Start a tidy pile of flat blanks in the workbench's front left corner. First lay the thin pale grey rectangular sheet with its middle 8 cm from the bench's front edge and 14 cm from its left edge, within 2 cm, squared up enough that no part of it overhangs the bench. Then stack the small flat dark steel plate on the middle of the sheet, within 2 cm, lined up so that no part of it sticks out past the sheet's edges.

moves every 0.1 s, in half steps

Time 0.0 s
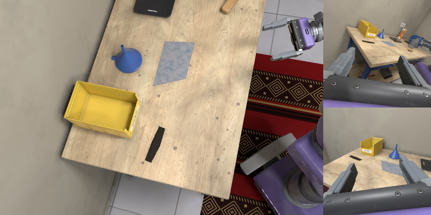C571 R565736383402507480479479595094e662677364 L563740210435507576573479565094e636671180

hold
Re511510496
Re527526490
Re534538486
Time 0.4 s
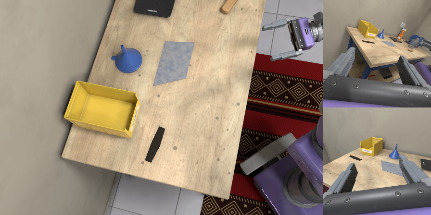C571 R565736383402507480479479595094e665680363 L563740210435507576573479565094e636671180

Re534540486
R496502501500502498496e527536490
R474508506498508493500e512524503
R453516509493514488500
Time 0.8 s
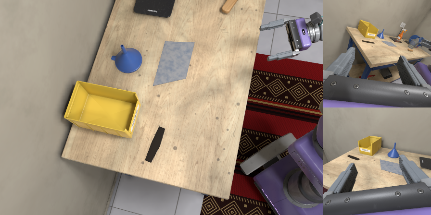C571 R561737384402510484482481597093e670687361 L563740210435507576573479565094e636671180

R431522514492520484500
R418528517490524481500
R414530516489526479500
R416532515489526479500
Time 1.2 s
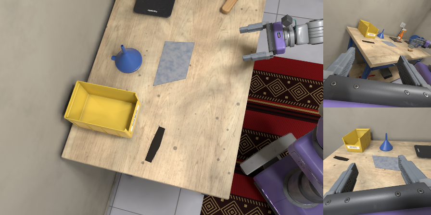C571 R543744388403524500497490599090e667696370 L563740210435507576573479565094e636671180

R425532511491522479500e482628551
R436528511490520481500e457594551
R434526517492524484500e437556559
R424532517490526481500e410530567
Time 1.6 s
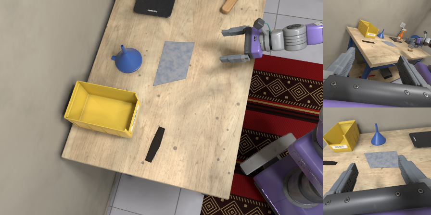C571 R528750390408537513513497599090e658717382 L563740210435507576573479565094e636671180

R418536517489526479500e387502570
R417540519489526479500e374474562
R420542518491526479500e371474549
R420544516491526479500e367488538
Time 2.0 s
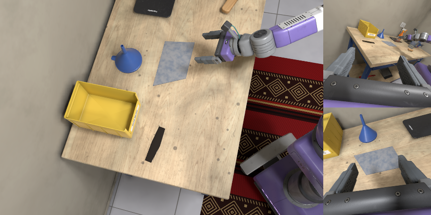C571 R509759394419553526532502595090e632715396 L563740210435507576573478565094e636671180

R423548514489526477500e365474523
R424550515489526477500e364466511
R430558516489528479500e371486498
R433556515491526479500e383508492
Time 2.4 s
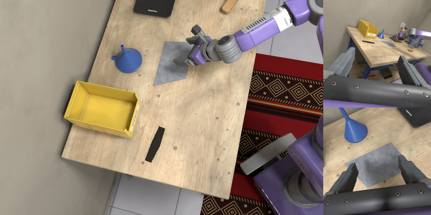C571 R493771397436568536551502586090e602710398 L563740210435507576573479565094e636671180

R443564513489524479500
R453558509490520483500
R470554507493516486500
R483540504495512488500
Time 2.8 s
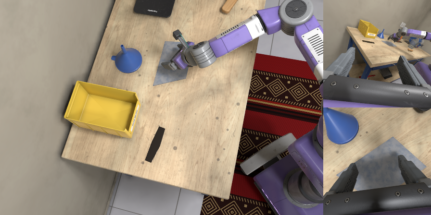C571 R483783399451577540563500578090e583716395 L563740210435507576573478565094e636671179

R491526504496508493500
R496512501499504498500
hold
hold
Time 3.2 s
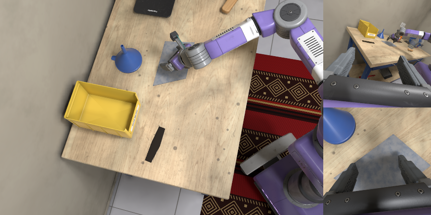C571 R482785399453579540565500576090e579718393 L563740210435507576573479565094e636671179

hold
R502514499e498496500
R505528497e490490498
R505528497
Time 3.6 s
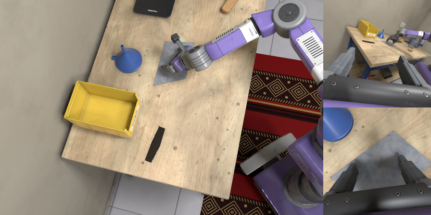C571 R483789399453579540565500576090e579717393 L563740210435507576573479565094e636671180

R502522499
R500520498e495506497
R500514500e492496498
R500512500
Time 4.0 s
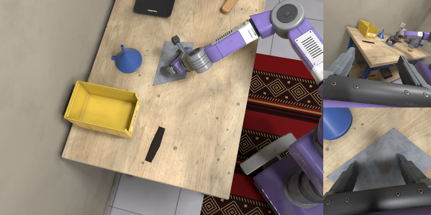C571 R483791399452578541565500576090e578717393 L563740210435507576573479565094e635671179

hold
hold
hold
R510510486
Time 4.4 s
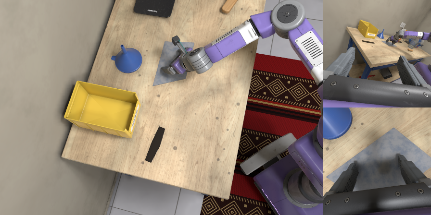C571 R483791399453578541565500576090e578717393 L563740210435507576573479565094e636671180

R518508467
R527508449
R535508432
R542508420499502498500
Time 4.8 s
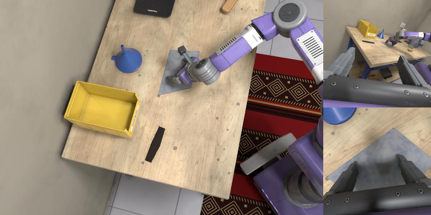C571 R489791386453578541565500576090e579717393 L563740210435507576573479565094e636671180

R544508412
R543508407e483494494
R543508405e468486488
R543510405e466496486
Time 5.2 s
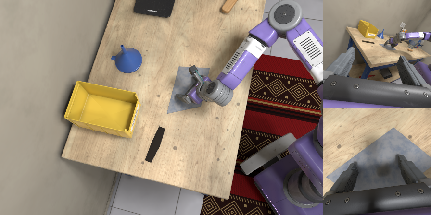C571 R499791367453578541566500575090e576716392 L563740210435507576573479565094e636671179

R541510405
R539510405e452510476
R536510402e439506465
R534510401e434512458
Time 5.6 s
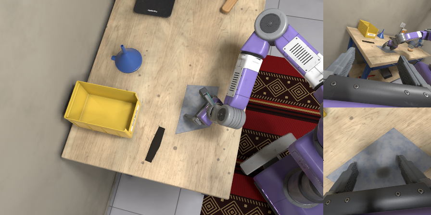C571 R507791346453578541566500575090e565717386 L563740210435507576573479565094e636671179

R534510401e428508448
R531510403e421498434
R530510402e423502426
R527510404e428506421
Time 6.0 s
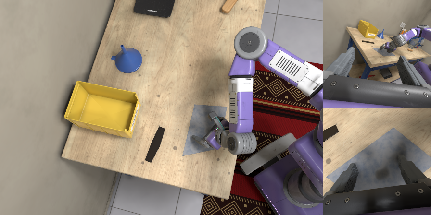C571 R513791325453578541566500575090e549718372 L563740210435507576573479565094e636671179

R527510406e436514417
R524510415e449522422
R521510429e463526438
R517510445e471510448
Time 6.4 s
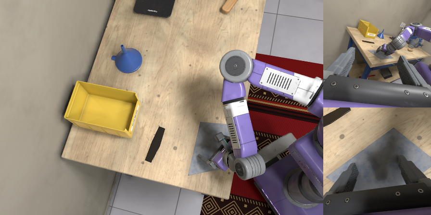C571 R518791308453578541566500575090e538721356 L563740210435507576573479565094e636671179

R512510460e477492451
R508510477
hold
hold
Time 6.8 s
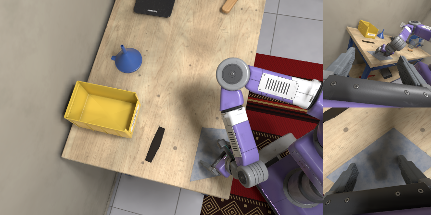C571 R519791305453578541566500575090e534719349 L563740210435507576573479565094e636671179

R502498499
R500486498499498498472
R489474502500488500500
R479470503500474500500
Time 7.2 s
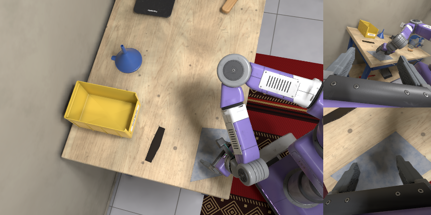C571 R518788305451578538561500579074e535716351 L563740210435507576573479565094e636671179

R470472503500466500500
R468478505500464502500
R464484504501464502500
R464486504502464500500e528472539
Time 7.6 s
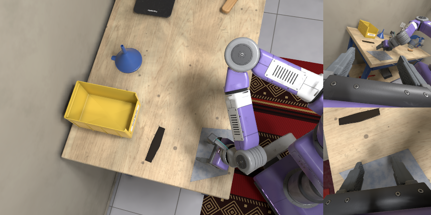C571 R510783305442578524537499593062e539707358 L563740210435507576573479565094e636671179

R464488504500464500500e534488547
R462490505500464502500
R462492505500466502500
R462494503500466502500
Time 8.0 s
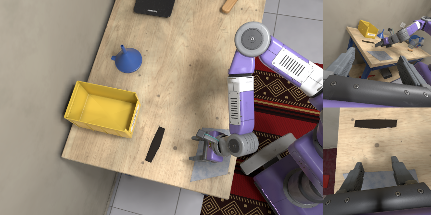C571 R502781306437577507511499599062e546703368 L563740210435507576573479565094e636671179

R462496503500464502500
R462496505500464502500
R464496506500464502500
R464498506498464501500
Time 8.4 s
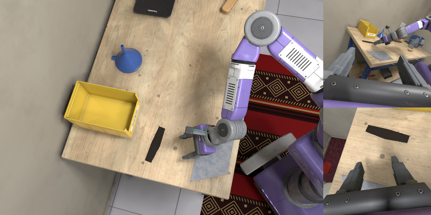C571 R494780307437577489483499599062e553698373 L563740210435507576573479565094e636671179

R464500506498464500500
R464502504500464500500e510474500
R464502504500464502500e504474493
R464504504500464502500
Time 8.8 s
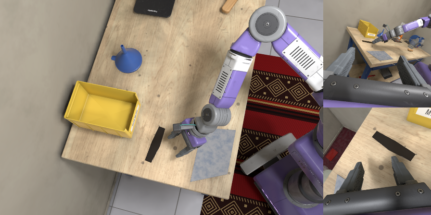C571 R486781308442576472457499590062e556692374 L563740210435507576573479565094e636671179

R466504504498464500500
R467504502498466500500
R470504503500472502500
R477502501499478504500
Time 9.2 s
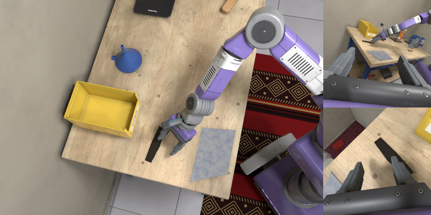C571 R479782309449576459437499577062e552686367 L563740210435507576573479565094e636671179

R479500501497480503500
R479502501498478501500e482500479
R477508503500474500500e486524499
R474518506500468498500e486544509
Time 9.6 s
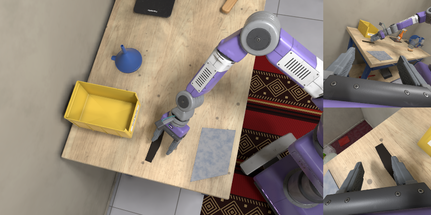C571 R474782309456574449424500565062e549686363 L563740210435507576573479565094e636671179

R471522511502464499500e480558507
R471520510500466500500e482560506
R476518505500468500500e483562504
R483518502500474500500e485556501
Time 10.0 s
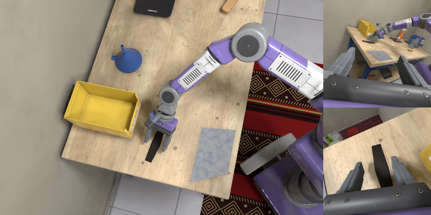C571 R468787311471575440410500544062e545699364 L563740210435507576573479565094e636671179

R487514501500480500500e490542498
R492512500500486502500e492532498
Re496518501
R500502500500498500500
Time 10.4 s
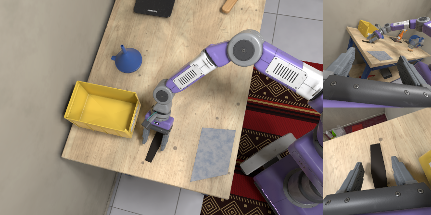C571 R467789311475574438407500536062e543706364 L563740210435507576573479565094e636671179

hold
R500500500
R500502500
R500510500
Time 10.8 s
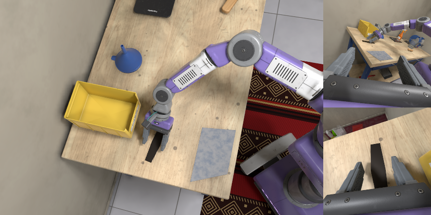C571 R467789311476574438407500536062e543707364 L563740210435507576573479565094e636671179

R500516500e501522504
R500518500e503522505
R501514502e502520507
R500506502e503510505
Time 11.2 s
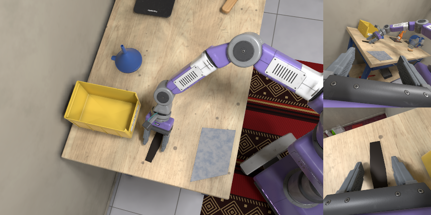C571 R467792311476574438407500536062e543711365 L563740210435507576573479565094e636671180

Re498504500
hold
R500506502500500500460
R500506502500500500460
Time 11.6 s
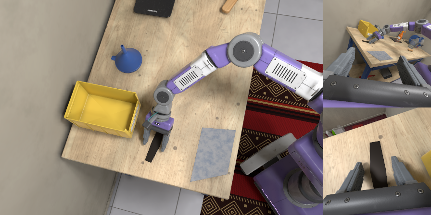C571 R467792311476574437407500536062e543711365 L563740210435507576573479565094e636671180

R500506502502500500460
hold
hold
hold
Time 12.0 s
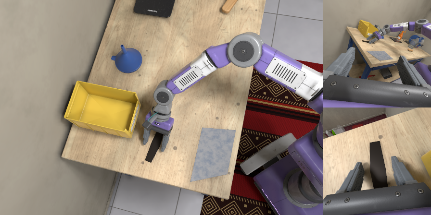C571 R467792311476574437407500536059e543711365 L563740210435507576573479565094e636671180

hold
R498506501500500500465
hold
hold
R500500500
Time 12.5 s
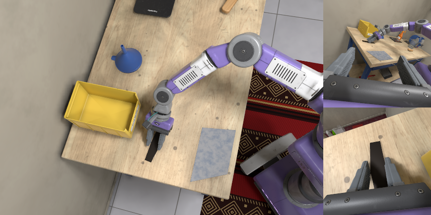C571 R467792311476574437407500536035e543711365 L563740210435507576573479565094e636671180

R502490500
R506474499e510484511
R517460496e518474519
R519464496e517476516
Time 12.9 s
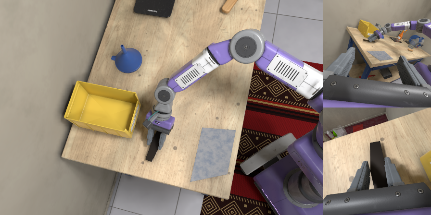C571 R469787311476574438407500536035e546707367 L563740210435507576573479565094e636671180

R509480498e508488508
hold
hold
hold
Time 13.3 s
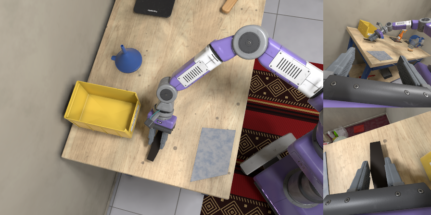C571 R470785310476574437407500536035e547706368 L563740210435507576573479565094e636671180

R526492496500498500500
R554484490500496500500
R579480486500494500500
R597482482500494500500
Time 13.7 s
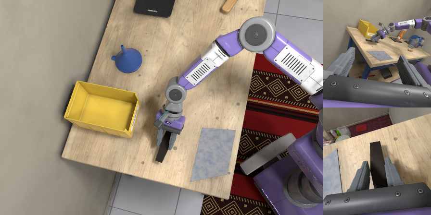C571 R480782309477574437406500534035e552699372 L563740210435507576573479565094e636671180

R605488482500492500500
R605496482500492500500
R601504481500492500500
R597510480499492498500
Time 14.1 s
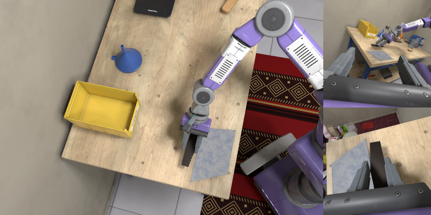C571 R503781305480574436404499529035e561690377 L563740210435507576573479565094e636671180

R586518484499492498500
R571526488500494500500
R547534491500496500500
R526536494
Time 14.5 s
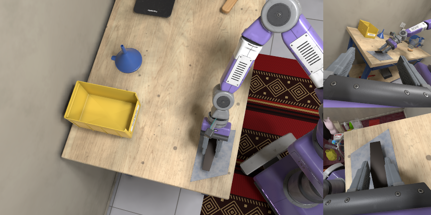C571 R519786302483574435403500525035e564690380 L563740210435507576573479565094e636671180

R511530498500498500500
R504520501
R500510500
hold
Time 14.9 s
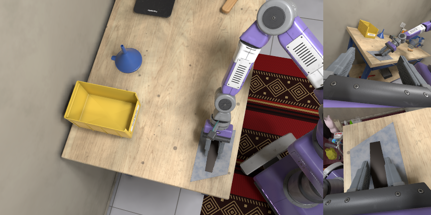C571 R520791302484574435403500524035e563694380 L563740210435507576573479565094e636671180

hold
hold
R500502500500500500510
R500502500500500500507
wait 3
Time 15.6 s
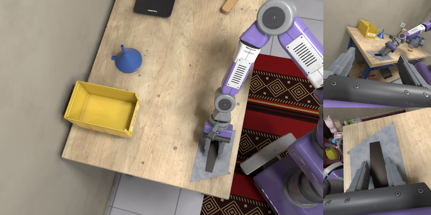C571 R520791302484574435403500524042e563694380 L563740210435507576573479565094e636671180

hold
R500496500
R502486500
R503466503500500500523
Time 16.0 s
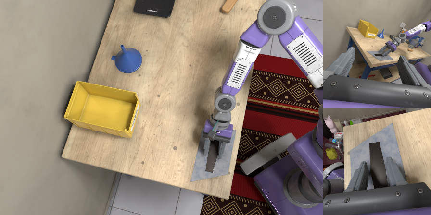C571 R520790302484574435403500524042e564693380 L563740210435507576573479565094e636671180

R508448508
R519436515
R529432523
R539434528
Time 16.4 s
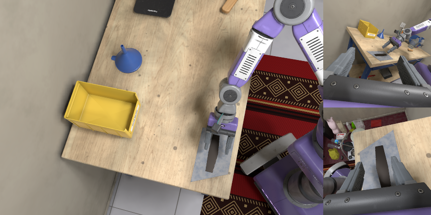C571 R524776305484574435403500524065e573682381 L563740210435507576573479565094e636671180

R545440533e584456512
R545448533e582466511
R540460530e570474507
R526476521e547484503
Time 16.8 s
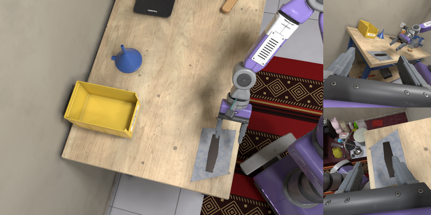C571 R534765312484574435403500524065e590673383 L563740210435507576573479565094e636671180

R511490507e520496503
R502498500e504500501
Re500502500
hold
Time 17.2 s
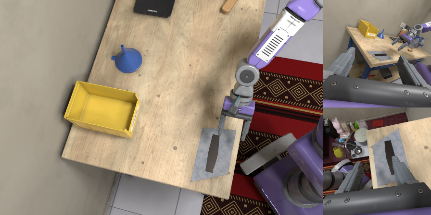C571 R535764313484574435403500524065e593672383 L563740210435507576573479565094e636671180

hold
hold
hold
hold
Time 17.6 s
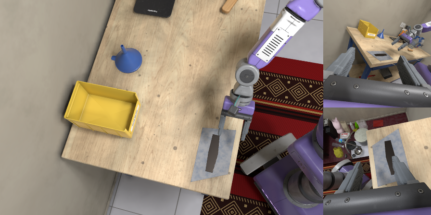C571 R535764313484574435403500524065e593673383 L563740210435507576573479565094e636671180

hold
hold
hold
hold
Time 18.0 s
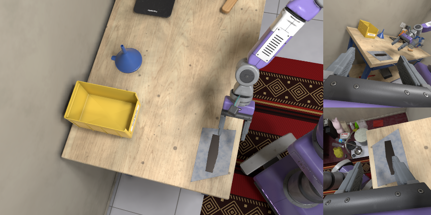C571 R535764313484574435403500524065e593673383 L563740210435507576573479565094e636671180

done
